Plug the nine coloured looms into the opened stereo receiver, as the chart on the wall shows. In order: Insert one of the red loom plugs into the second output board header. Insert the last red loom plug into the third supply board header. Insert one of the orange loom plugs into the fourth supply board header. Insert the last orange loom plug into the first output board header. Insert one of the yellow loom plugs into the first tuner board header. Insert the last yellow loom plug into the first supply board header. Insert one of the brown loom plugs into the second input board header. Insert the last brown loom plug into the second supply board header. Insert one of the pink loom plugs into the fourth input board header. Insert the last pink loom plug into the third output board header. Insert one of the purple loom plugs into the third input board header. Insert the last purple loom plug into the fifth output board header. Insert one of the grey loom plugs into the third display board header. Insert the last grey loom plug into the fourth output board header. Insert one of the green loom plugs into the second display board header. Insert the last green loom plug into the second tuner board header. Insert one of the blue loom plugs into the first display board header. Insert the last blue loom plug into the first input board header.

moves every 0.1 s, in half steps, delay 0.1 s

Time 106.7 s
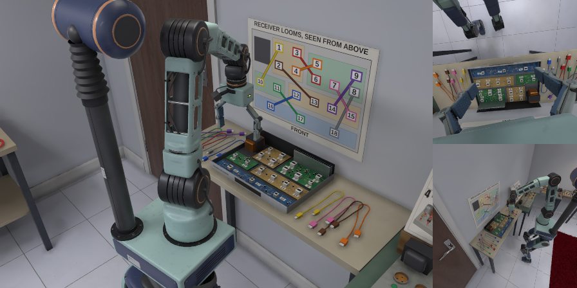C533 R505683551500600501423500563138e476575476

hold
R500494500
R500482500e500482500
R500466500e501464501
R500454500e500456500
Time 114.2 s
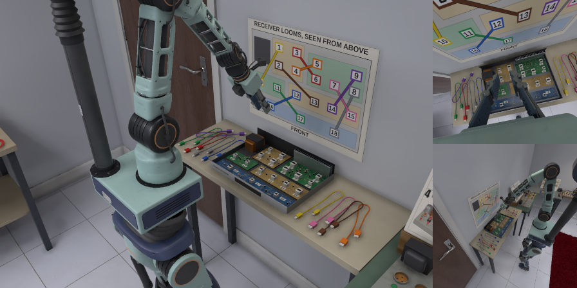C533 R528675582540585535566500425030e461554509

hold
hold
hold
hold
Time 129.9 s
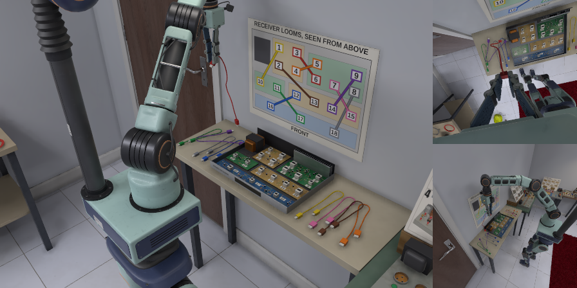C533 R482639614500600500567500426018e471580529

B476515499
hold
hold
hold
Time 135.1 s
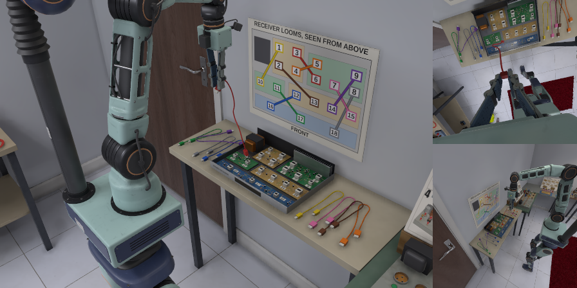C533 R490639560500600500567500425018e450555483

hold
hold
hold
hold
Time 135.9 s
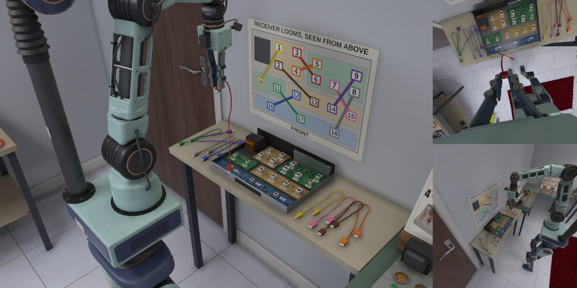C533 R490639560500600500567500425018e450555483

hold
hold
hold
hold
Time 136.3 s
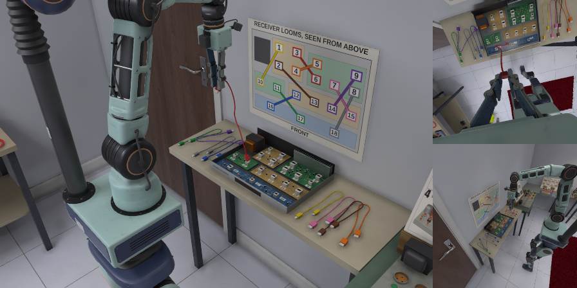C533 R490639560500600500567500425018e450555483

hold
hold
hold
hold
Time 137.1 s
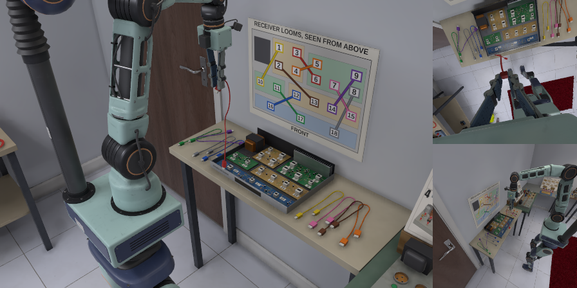C533 R490639560500600500567500425018e450555483

hold
hold
hold
hold
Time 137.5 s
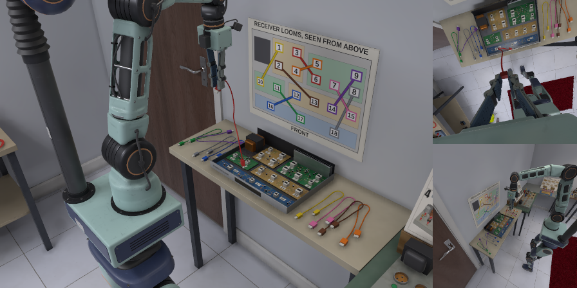C533 R490639560500600500567500425018e450555483

hold
hold
hold
hold
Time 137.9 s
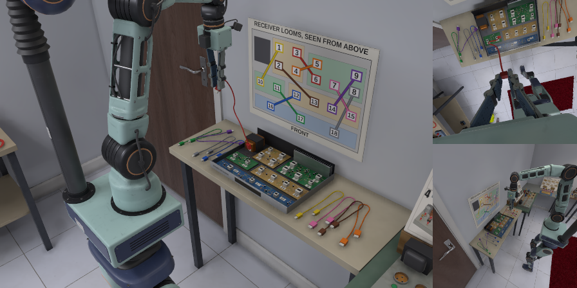C533 R490639560500600500567500425018e450555483

hold
hold
hold
hold
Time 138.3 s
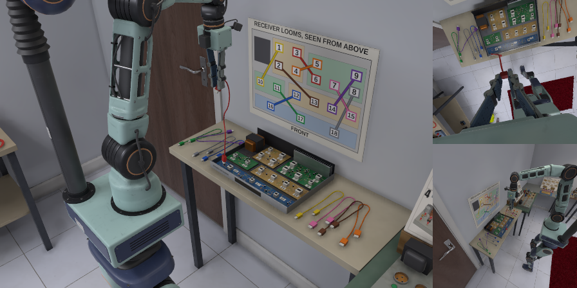C533 R490639560500600500567500425018e450555483

hold
hold
hold
hold
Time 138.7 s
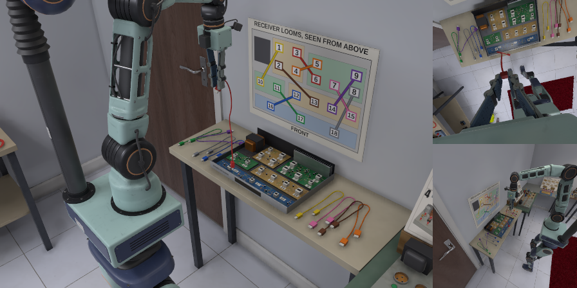C533 R490639560500600500567500425018e450555483

hold
hold
hold
hold
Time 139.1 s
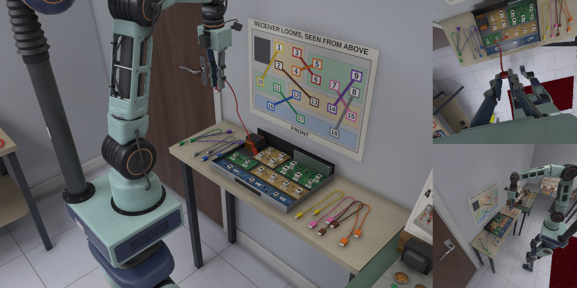C533 R490639560500600500567500425018e450555483

hold
hold
hold
hold
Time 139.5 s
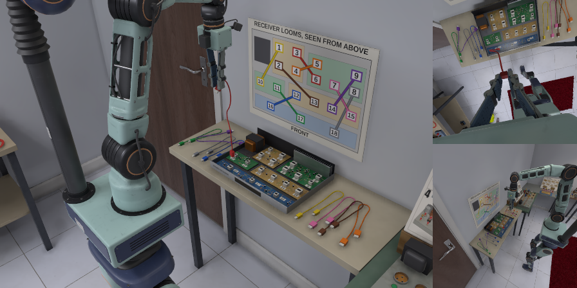C533 R490639560500600500567500425018e450555483

hold
hold
hold
hold
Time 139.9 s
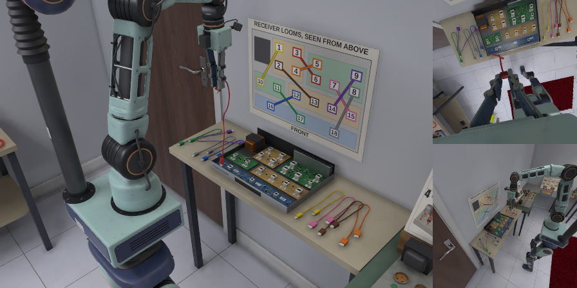C533 R490639560500600500567500425018e450555483

hold
hold
hold
hold
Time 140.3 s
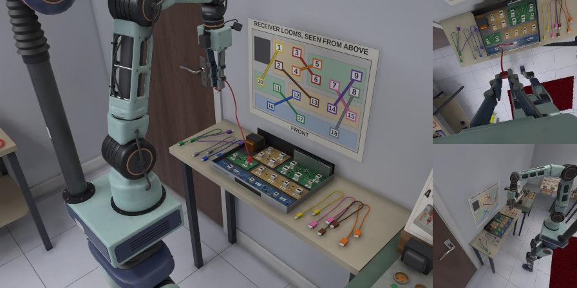C533 R490639560500600500567500425018e450555483

hold
hold
hold
hold
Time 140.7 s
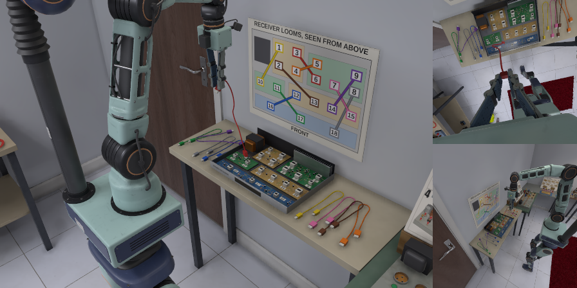C533 R490639560500600500567500425018e450555483

hold
hold
hold
hold
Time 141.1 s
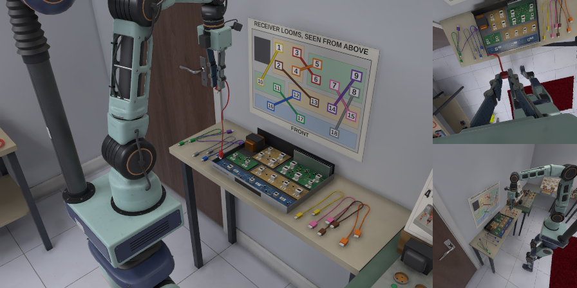C533 R490639560500600500567500425018e450555483

hold
hold
hold
hold
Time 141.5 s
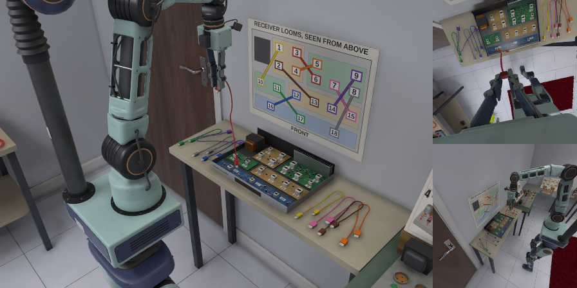C533 R490639560500600500567500425018e450555483

hold
hold
hold
hold
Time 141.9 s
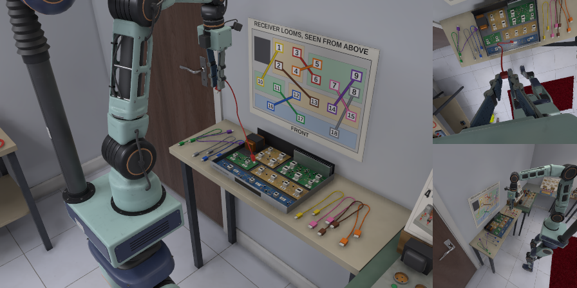C533 R490639560500600500567500425018e450555483

hold
hold
hold
hold
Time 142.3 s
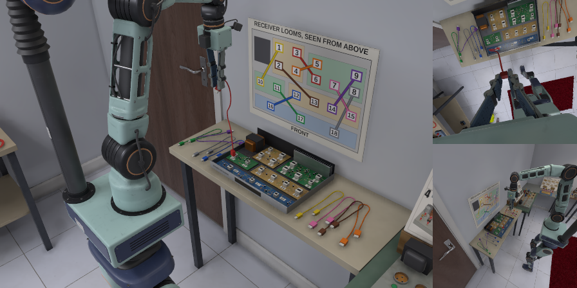C533 R490639560500600500567500425018e450555483

hold
hold
hold
hold
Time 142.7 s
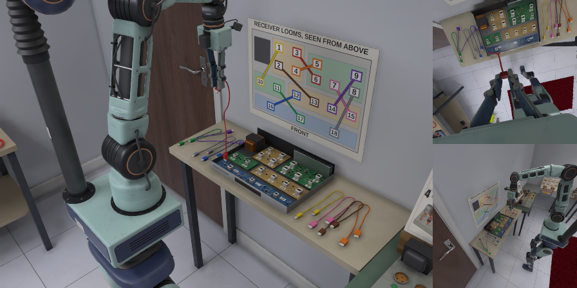C533 R490639560500600500567500425018e450555483

hold
hold
hold
hold
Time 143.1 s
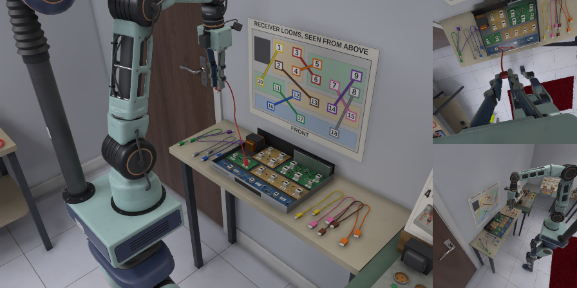C533 R490639560500600500567500425018e450555483

hold
hold
hold
hold
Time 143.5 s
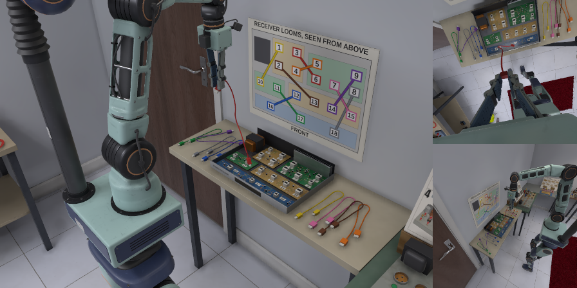C533 R490639560500600500567500425018e450555483

hold
hold
hold
hold
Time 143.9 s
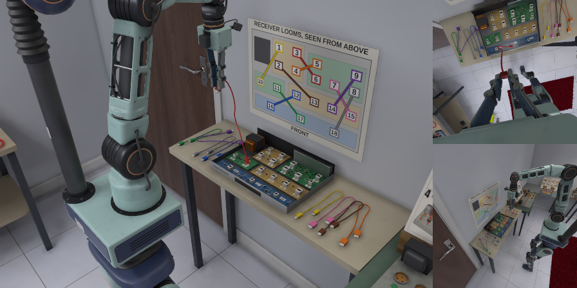C533 R490639560500600500567500425018e450555483

hold
hold
hold
hold
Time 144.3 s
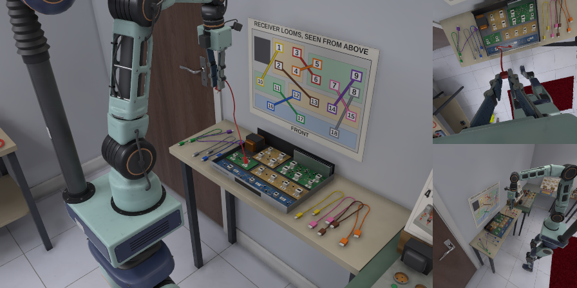C533 R490639560500600500567500425018e450555483

hold
hold
hold
hold
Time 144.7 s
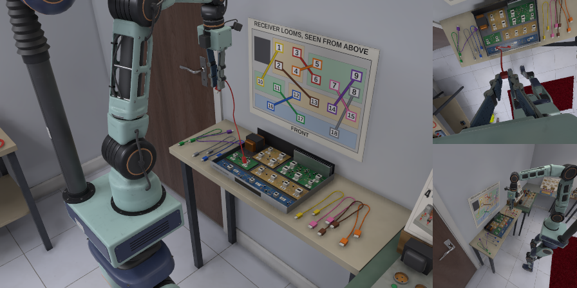C533 R490639560500600500567500425018e450555483

hold
hold
hold
hold
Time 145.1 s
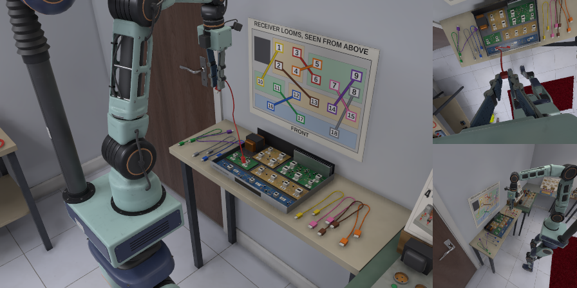C533 R490639560500600500567500425018e450555483

hold
hold
hold
hold
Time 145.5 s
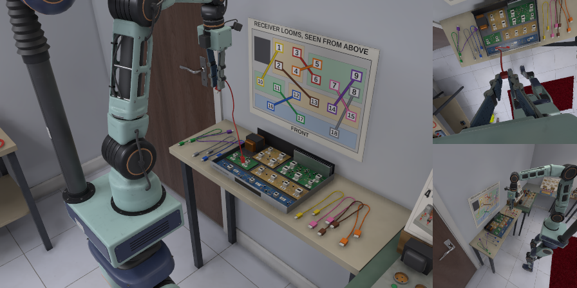C533 R490639560500600500567500425018e450555483

hold
hold
hold
hold
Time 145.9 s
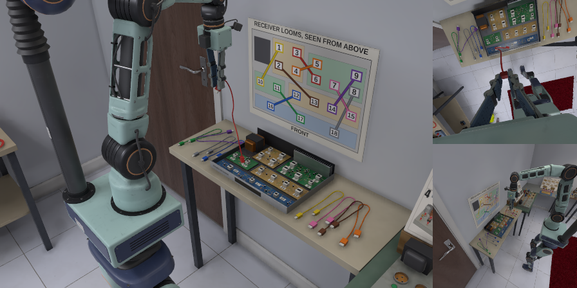C533 R490639560500600500567500425018e450555483

hold
hold
hold
hold
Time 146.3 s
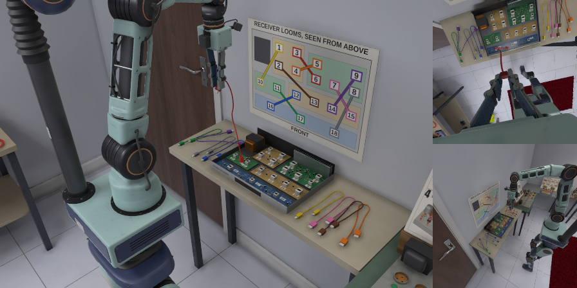C533 R490639560500600500567500425018e450555483

hold
hold
hold
hold
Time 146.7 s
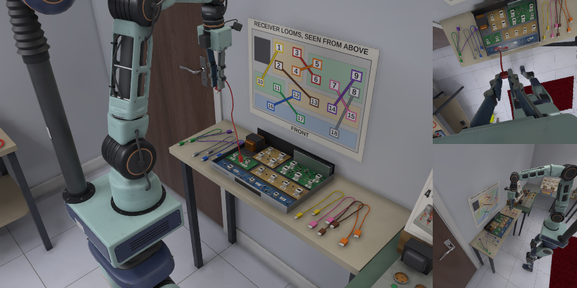C533 R490639560500600500567500425018e450555483

hold
hold
hold
hold
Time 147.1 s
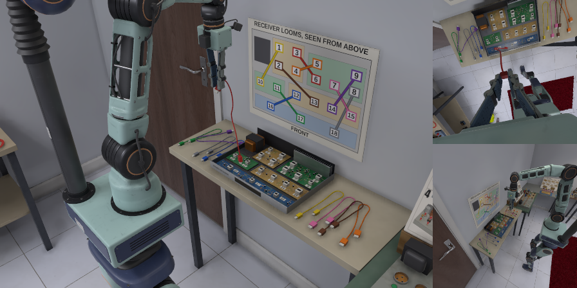C533 R490639560500600500567500425018e450555483

hold
hold
hold
hold
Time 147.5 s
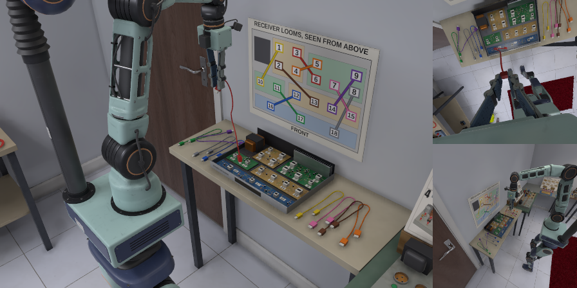C533 R490639560500600500567500425018e450555483

hold
hold
hold
hold
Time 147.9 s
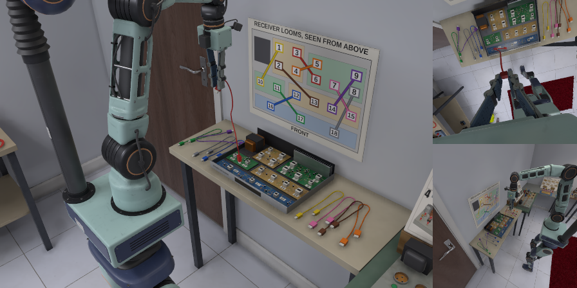C533 R490639560500600500567500425018e450555483

hold
hold
R499506504
R497512508
R495514511
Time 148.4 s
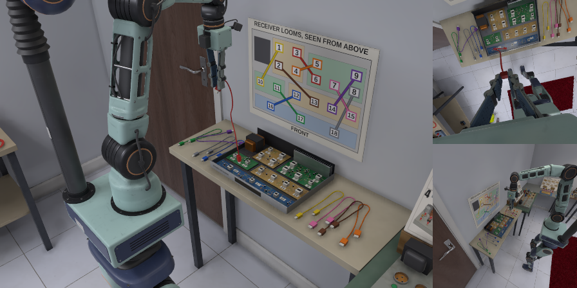C533 R490639560500600500567500425018e450555483

R496512512
R496514512
R496514512
R495514511
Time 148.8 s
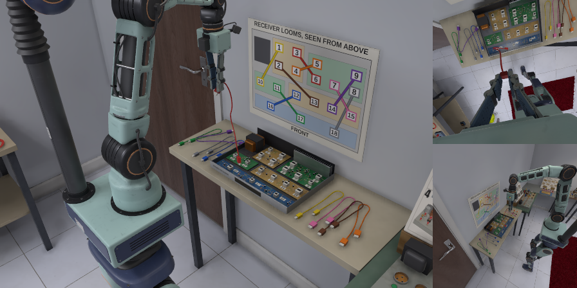C533 R489642563500600500567500425018e451556485

R495516511
R495530514
R497546515
R497570510
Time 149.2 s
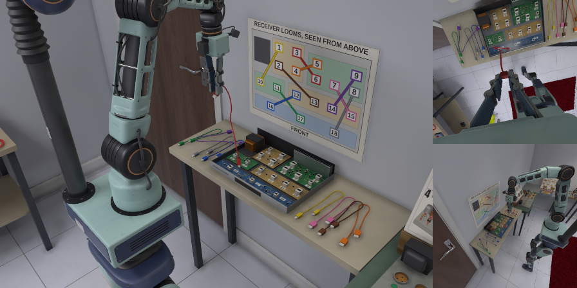C533 R488646565500600500567500425018e453556488

R502590504503500500500
R519596501506500495500
R540592499511500488500
R562578500516500482500
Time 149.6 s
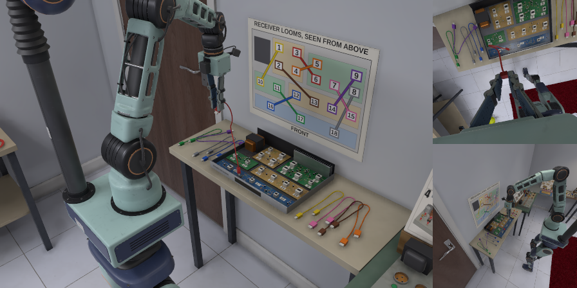C533 R489665567502600501567500425018e458559492

R580568502522500477500
R589560503524500473500
R592558503524500473500
R592558503524500470500
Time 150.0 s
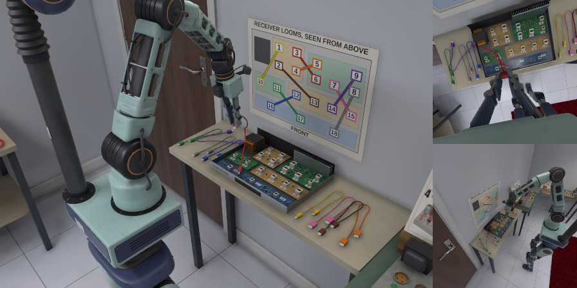C533 R505681568516597515567500425018e462561494

R592558503524500470500
R589558503524500473500
R589558503524500473500
R588558502522500474500e477556612
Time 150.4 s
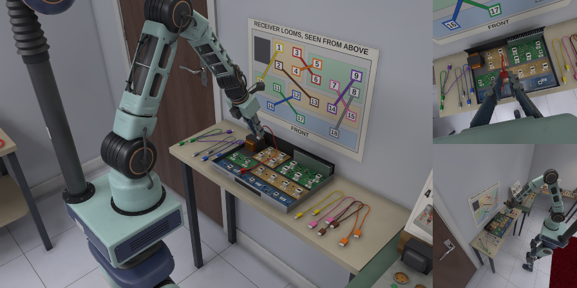C533 R525695568534588532567501426018e466566502

R585556503522500474500e487572612
R576558501518502476500e501584600
R560568502514502481500e513590587
R536572502509502487500e516584569
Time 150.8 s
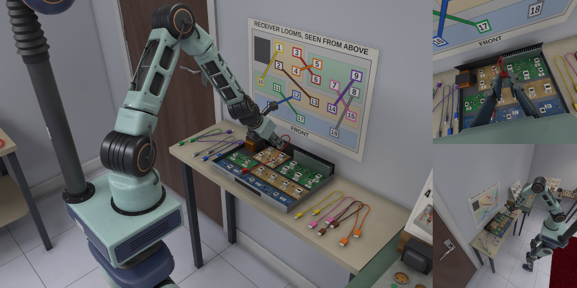C533 R542708569548576545567501426018e465580523

R518572499e515576553
R507560500501500496500e510558537
R500544500
R500524500
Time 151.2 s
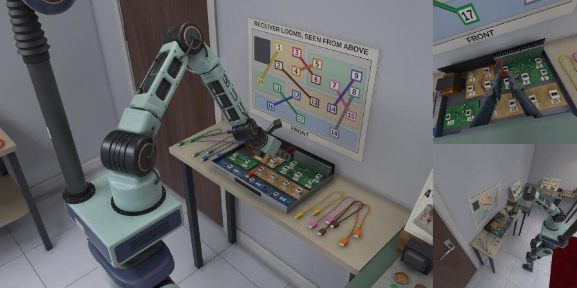C533 R547723569553571547567500426018e469596535

hold
hold
hold
hold
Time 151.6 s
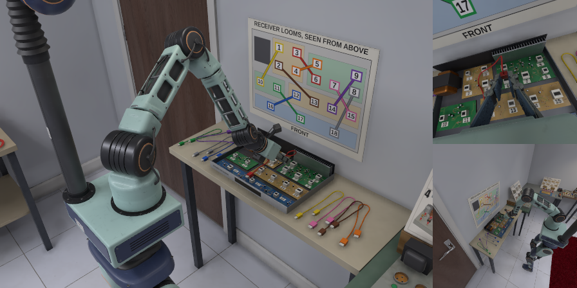C533 R547726569553570547567500426018e469599536

R500506500
R500512500
R499516502
R499514502
R500510503
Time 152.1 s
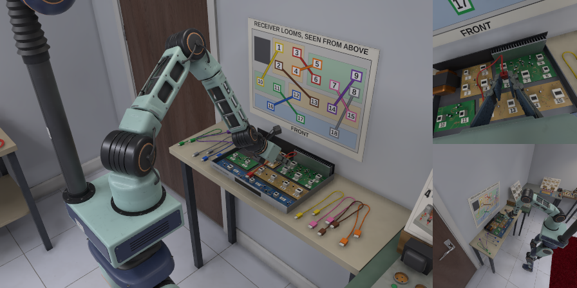C533 R547728569553571547567500426018e470601537

R502508501
R502510501
R502510501
R502512501
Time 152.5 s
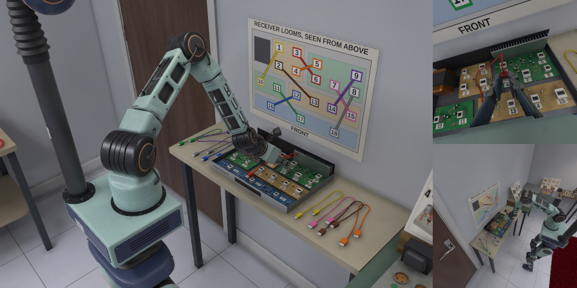C533 R547730570553571547567500426018e470603538

R498512499
R498512499500500500500
hold
hold
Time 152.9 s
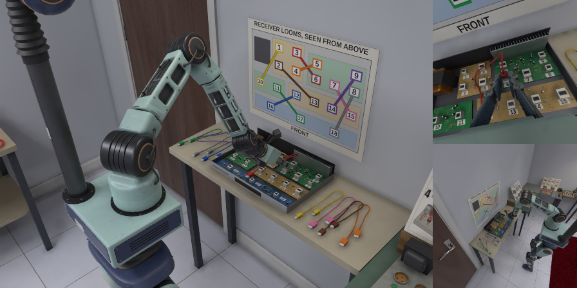C533 R547731570553570548567500426018e470605539

hold
R500512500
R500516500
R500520500
R500524500
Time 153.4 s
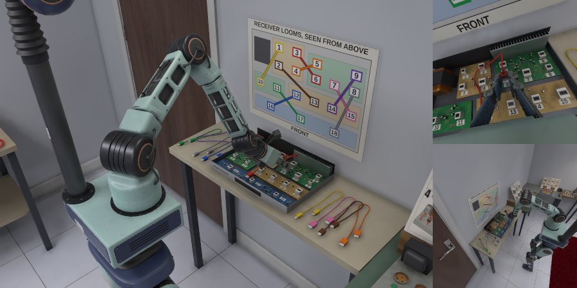C533 R547732570554569548567500426018e470605540

hold
hold
R500518500
R500520500
hold
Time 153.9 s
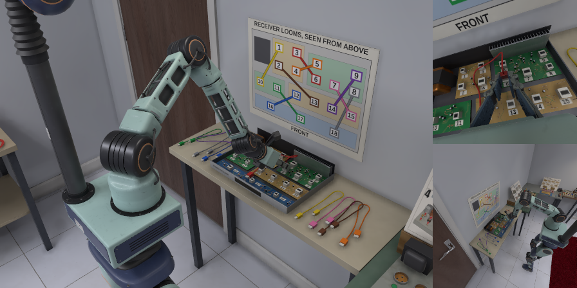C533 R547733570554569548567500426018e470607540

hold
R500510500
R500502500498500503510
R500500500498500503507
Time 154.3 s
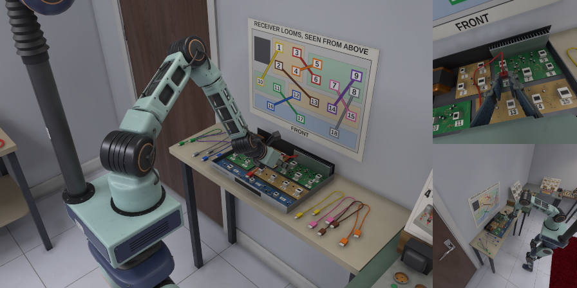C533 R547733570554570548567500426018e470607540

hold
R500498500500500500500
R498494499
R490478490
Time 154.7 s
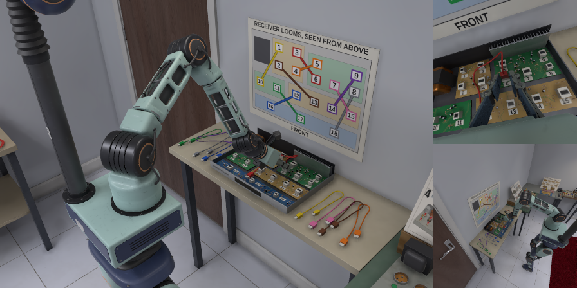C533 R547733570553570548567500426025e471606540

R480456483
R479432482
R482418487
R482414494495500506500e479408440
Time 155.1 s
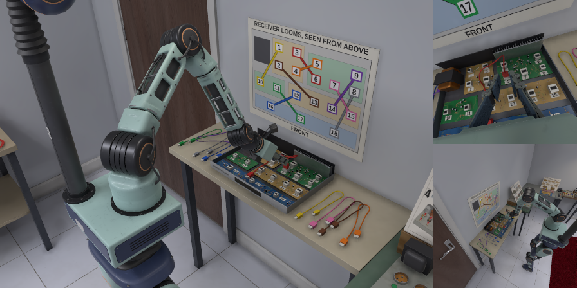C533 R543721566553570548567500426025e467597537

R477420498488500513500e487404423
R466446500483500520500e498420422
R454480501478500526500
R452496502474500528500
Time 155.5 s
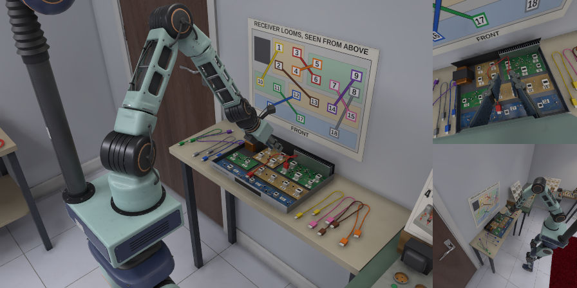C533 R536708566544580540567501426025e463578522

R456498500476500527500
R454494501476500527500e574492423
R452496502477500528500e564504443
R446498503476500530500e554514463
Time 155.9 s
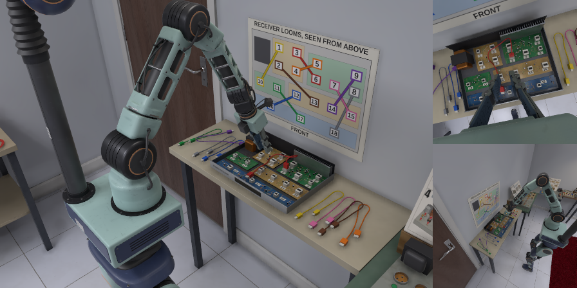C533 R526707566528593524566499425025e475573506

R447500501476500530500e546522481
R447500501478498531500e538526498
R449500502478500531500e533530509
R449500502476500530500
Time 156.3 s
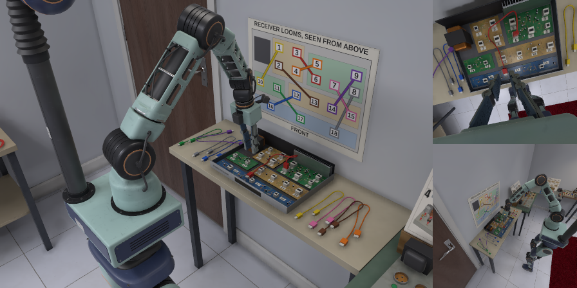C533 R515707566508600506567500426025e484576502

R452500502477500528500
R457500501481500523500
R467500501484500518500
R480500500492500511500
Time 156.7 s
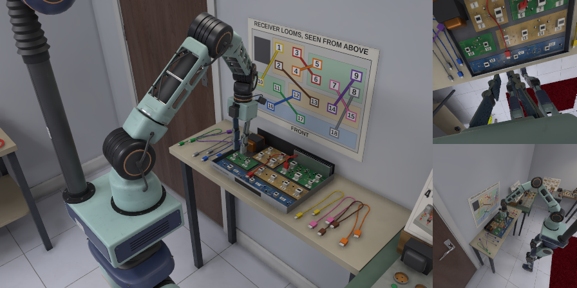C533 R505707566490599490567500426025e489583506

R490500500495500506500
hold
R499502502
hold
